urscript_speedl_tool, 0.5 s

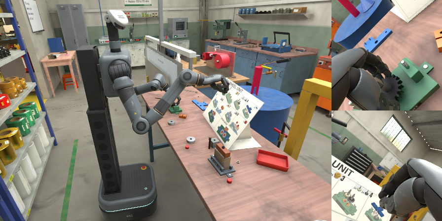R 301 368 967, 64 77 -3, 77 -64 -3, 0, tips 16 41 122, 24 52 125, 6 50 124, -13 41 61. L 42 616 1366, 0 100 1, -99 0 -14, 47, tips 16 -15 124, 26 -79 125, 6 -79 125, -14 -43 56. Base. Camera 1485, -1 44 90, 100 3 0

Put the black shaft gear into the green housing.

speedl(in_tool([0.000, 0.000, 0.000, 0.00, 0.00, 0.00]), a=5) # right
rq_move(255) # right
set_thumb([0.000, 0.000, 0.000]) # right
set_index([0.000, 0.000, 0.000]) # right
set_middle([0.000, 0.000, 0.000]) # right
set_ring([0.000, 0.000, 0.000]) # right
speedl(in_tool([0.001, 0.000, 0.019, 0.00, 0.00, 0.00]), a=5) # left
rq_move(125) # left
set_thumb([-0.005, 0.052, 0.010]) # left
set_index([0.002, -0.028, 0.004]) # left
set_middle([0.000, -0.028, 0.006]) # left
set_ring([0.000, 0.000, 0.000]) # left
set_base([0.000, 0.000, 0.000])
